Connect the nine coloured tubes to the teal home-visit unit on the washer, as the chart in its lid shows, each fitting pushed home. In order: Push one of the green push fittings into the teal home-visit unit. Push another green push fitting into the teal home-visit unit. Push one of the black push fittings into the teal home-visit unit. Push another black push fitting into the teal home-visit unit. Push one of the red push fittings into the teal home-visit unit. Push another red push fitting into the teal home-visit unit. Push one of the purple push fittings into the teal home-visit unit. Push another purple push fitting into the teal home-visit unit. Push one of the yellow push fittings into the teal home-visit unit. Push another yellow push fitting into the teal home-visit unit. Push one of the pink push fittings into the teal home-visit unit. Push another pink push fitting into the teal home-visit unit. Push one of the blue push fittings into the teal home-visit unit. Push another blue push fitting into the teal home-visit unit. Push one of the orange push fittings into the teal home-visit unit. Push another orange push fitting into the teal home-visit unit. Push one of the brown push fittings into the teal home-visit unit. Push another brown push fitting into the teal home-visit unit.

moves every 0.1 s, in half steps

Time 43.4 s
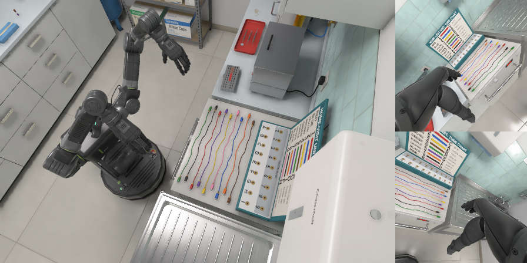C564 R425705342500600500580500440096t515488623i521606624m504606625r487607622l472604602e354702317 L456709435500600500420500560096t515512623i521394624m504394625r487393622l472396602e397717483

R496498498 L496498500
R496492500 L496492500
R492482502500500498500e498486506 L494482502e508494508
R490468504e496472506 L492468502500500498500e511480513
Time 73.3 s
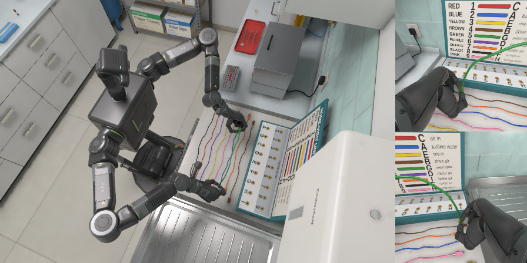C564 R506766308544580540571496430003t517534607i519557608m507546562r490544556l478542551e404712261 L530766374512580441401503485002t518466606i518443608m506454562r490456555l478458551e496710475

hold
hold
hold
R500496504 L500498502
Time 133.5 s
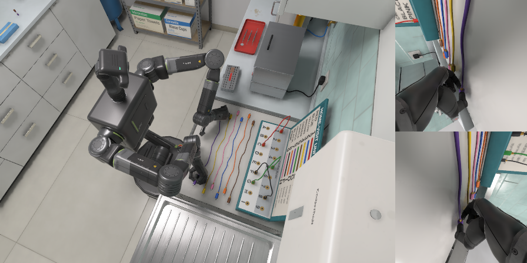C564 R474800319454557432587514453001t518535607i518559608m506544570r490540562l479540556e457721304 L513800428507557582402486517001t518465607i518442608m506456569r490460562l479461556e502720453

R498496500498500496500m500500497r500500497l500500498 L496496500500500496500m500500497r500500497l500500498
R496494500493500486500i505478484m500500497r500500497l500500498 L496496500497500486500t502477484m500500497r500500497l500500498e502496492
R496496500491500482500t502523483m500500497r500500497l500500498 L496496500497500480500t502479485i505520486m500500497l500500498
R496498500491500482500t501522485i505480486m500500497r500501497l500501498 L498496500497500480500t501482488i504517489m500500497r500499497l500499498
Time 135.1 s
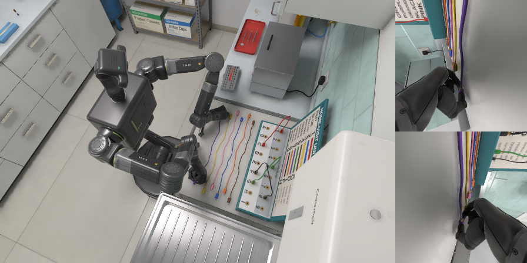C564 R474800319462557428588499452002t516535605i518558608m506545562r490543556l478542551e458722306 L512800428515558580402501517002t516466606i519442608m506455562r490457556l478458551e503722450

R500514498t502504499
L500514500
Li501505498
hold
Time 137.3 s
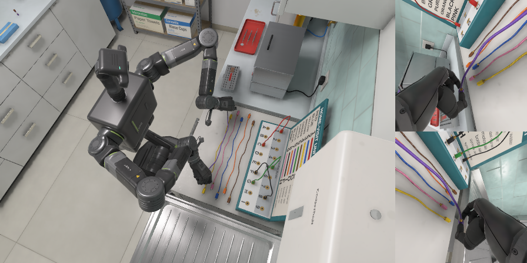C564 R485781316480589459583493445002t517534606i519557608m506546562r490544555l478542550e442703286 L521781420510589544401506510002t517466606i518443608m506455562r489456555l477458550e495709475

R533458486533506474500 L527458471458496500500
R533462488533506474500e449508450 L526462469458494502500
R534466490531506472500e454518454 L526466467458496502500
R534470492531508472500e458518460 L526468463458496500500
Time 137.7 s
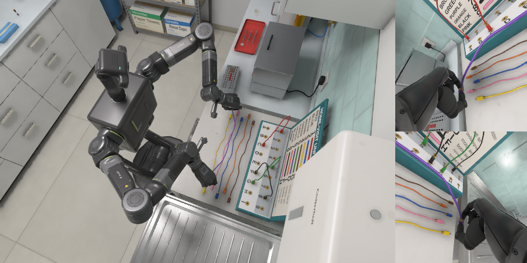C564 R492774315496598481579491440002t517534606i519557608m506546562r490544556l477542550e432704276 L527774413507598517400507505002t517466606i518443608m506455562r490456556l477458551e491709483

R534472496533506474500 L524472463458496500500
R534474498533506474500 L522476461458494500500
R534480502533506472500 L520480461458494500500i503512492e493508514
R534484508533506472500 L518482457458496500500i502512493
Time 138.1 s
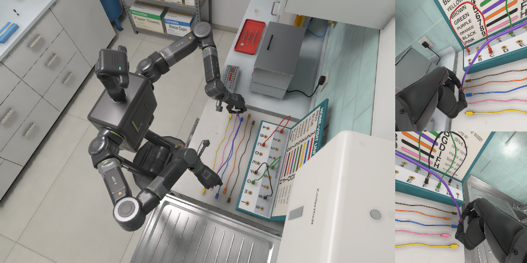C564 R500769316514599503575491434002t517534606i519557608m506546562r490544556l477542550e425707270 L532769404507599488400507499002t517466606i518443608m506455562r490456556l477458551e489711487

R535486512533506472500 L514486455460496500500t502486492i503514491
R533488516531506474500 L510490455460496502500t502483490i504516489
R539490518531506474500 L508492454458496502500t501486492i503513491
R547492522533506474500 L508492456458494500500t501487493i503512492
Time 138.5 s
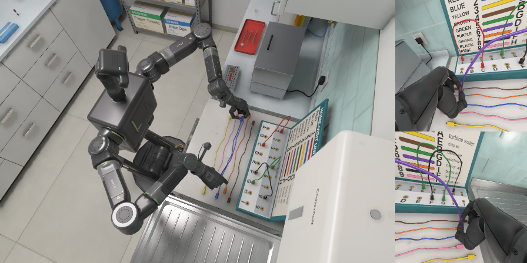C564 R509766319532592523570493429002t517534606i519557608m506546562r490544556l477542550e423713268 L535767393507592461400505495002t517466606i518443608m506455562r490456556l477458551e489715488

R567494517531506474500i502488492r500499500l501500500 L510496455462494500500t501488494i502511493
R587494510525506479500t502515491i503485490 L512498457468496500500
R604496503515504485500t502518489i503483488e548514530 L514496457478498499500
R612500500t502520487i503481486 L514496459
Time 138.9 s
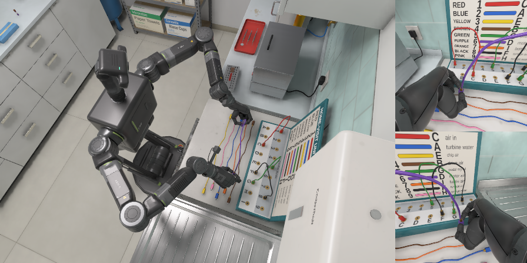C564 R526765322545581537567497426002t517534606i519557608m506546562r490543556l478542550e429718271 L538766384508581442400503491002t517466607i518443608m506455562r490456556l477458551e491719486

R614508500502500498500t503522485i505479485 L516496463
R612516500t504524483i505477482 L514498467
R608522503 L515498471e516494467
R600526503t504525483i505476482 L513498475
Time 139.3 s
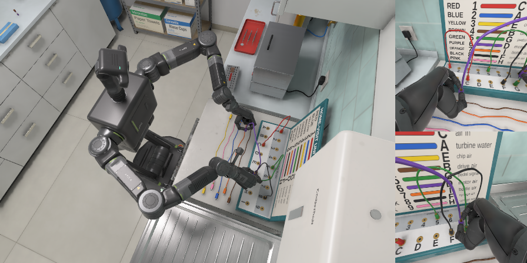C564 R550768322545580538567497426002t517535606i519557608m506546562r490543556l478542550e443721283 L541766377508580441400503491002t517466607i518443608m506455562r490456556l477458551e494719479

R586530504i505476482 L511500481
R572526502 L507498486
R554524503t504526482i505475481 L505500490
R538518502i505476481 L504498492
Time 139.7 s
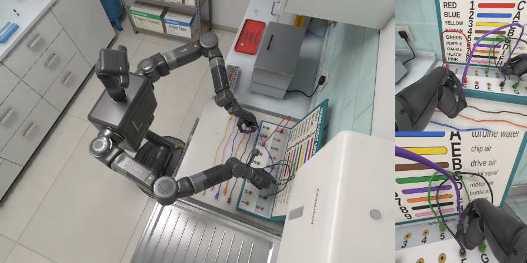C564 R565774323545580538567497426002t517535607i519557609m506546562r490543556l478542550e453726296 L544766374508580441400503491002t517466607i518443608m506455562r490456556l477458551e496719476

R522510501t503522486i504479485r499501499
Rt503518489i504482488m500500499l500501499 L498498496
Rt502514492i502486491 L498498498
R496498498
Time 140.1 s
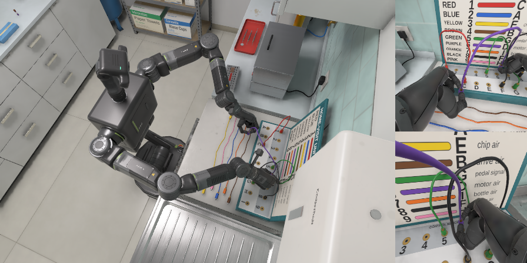C564 R569776323546580538567497426002t517534607i519557609m506546561r489544555l478543550e455728300 L544766373508580441400503491002t517466607i518443608m506455562r490456556l477458551e496719475

Rm500500501l500500501
hold
hold
hold
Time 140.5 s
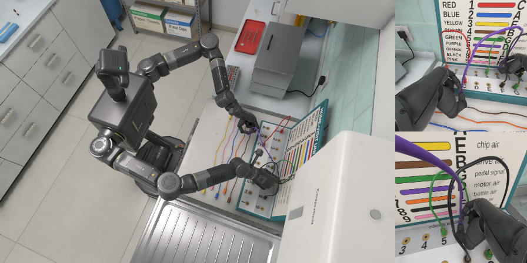C564 R569776323546580538567497426002t517535607i521557609m506546562r489544555l477543550e455728300 L544766373508580441400503491002t517466607i518443608m506455562r490456556l477458551e496719475

hold
R498510498498500500500t502514493r500499501l501499500
R498520496496500500500
R498524498
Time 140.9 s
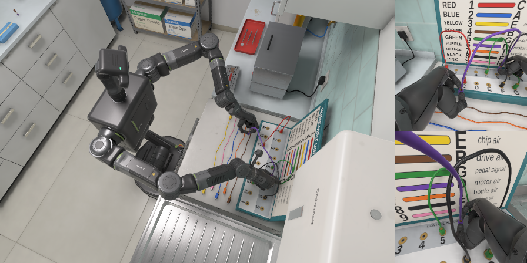C564 R569779323546581536567496426002t517535607i521557609m506546562r490543556l478542550e455729300 L544766373508580441400503491002t517466607i518443608m506455562r490456556l477458551e496719475

R498520498
R498516500
R496510500
R496508500
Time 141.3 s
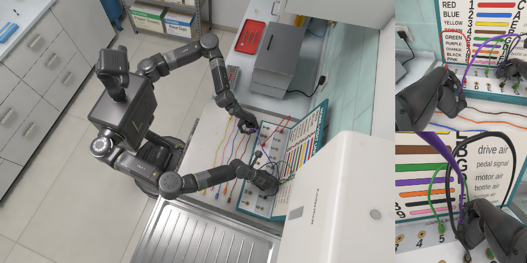C564 R569782323546581536567495426002t517535607i521557609m506546562r490543556l478542550e455731301 L544766373508580441400503491002t517466606i518443608m506455562r490456556l477458551e496719475

R496508498
R498508498
R498512498t502517491i501484490
Rt502519489i501482488
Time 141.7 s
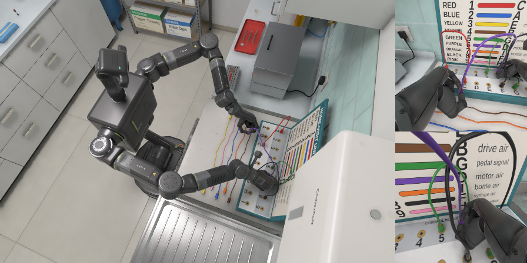C564 R569783323546581536567495426002t517534607i519557609m506546562r490543556l478542550e455731301 L544766373508580441400503491002t517466606i518443608m506455562r490456556l477458551e496719475

R498512498t503521487i503480486
Rt503524485i505478484
Rt504526482i506476481
Rt504527481i506475480
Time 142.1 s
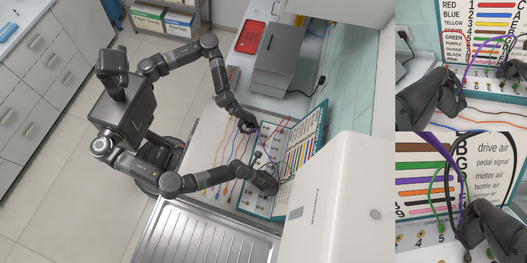C564 R569783323546581536567495426002t518534607i518557609m506546562r490543556l478542550e455731301 L544766373508580441400503491002t517466606i518443608m506455562r490456556l477458551e496719475

hold
hold
R496514500
R494518500
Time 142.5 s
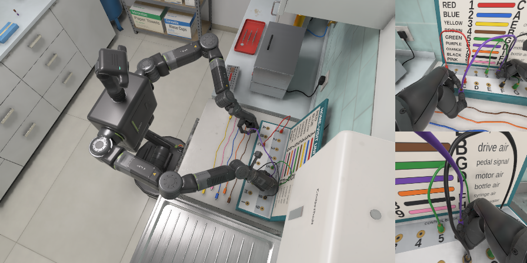C564 R569783323546581536567495426002t518534607i519557609m506546562r490543556l478542550e455732301 L544766373508580441400503491002t517466606i518443608m506455562r490456556l477458551e496719475

R494524500
R496528500
R496528500
R498530502
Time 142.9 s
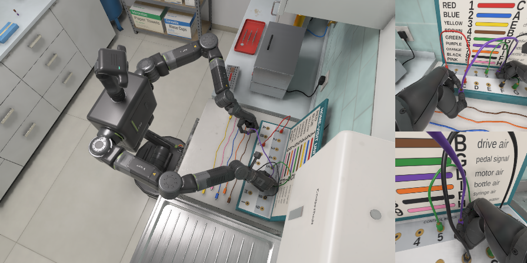C564 R568785323546581536567495426002t520534607i519557609m506546562r490543556l478542550e455732301 L544766373508580441400503491002t517466606i518443608m506455562r490456556l477458551e496719475

R500524502
R498524502
hold
hold
R498512500i506475481
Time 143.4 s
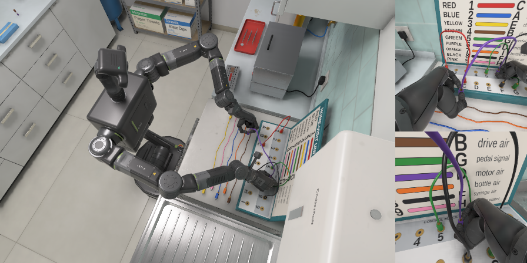C564 R569785323547581536567495426002t520534607i519557608m506546562r490543556l478542550e455733302 L544766373508580441400503491002t517466606i518443608m506455562r490456556l477458551e496719475

R498502498t501522486i504480486m500499502r500500502l501499501
R498500498t499510495i501492494m500499506r501497503l501498505
R498498498500500500500t498499500i499504499m500498508r500498505 L498496496500498500500
R496498500t498496501i499507499m500499506r500498508l501499507 L497498488500488500500
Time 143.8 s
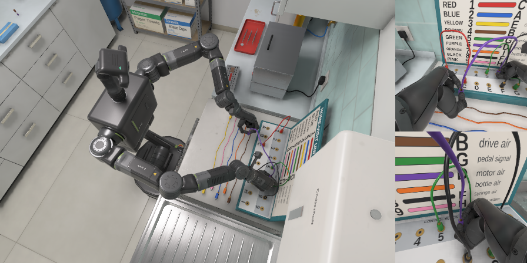C564 R569785323546581536567495426003t519534607i518559607m506543569r490540560l478540555e455732301 L544766373509580441401503490002t517466606i518443608m506455562r490456556l477458551e496719475

Rt498495501i499507500r500500508l500499506 L499502476500476500500
R496494498t499497499m500500502r500500505l500500505 L502504470500466500500
R496490500i500501500m500500502l500500503 L502504470500460500500t501487493i503513492e521498433
R494478500t500501499i500499500m500500503l501500502 L505506472500458500500t501488494i503512493
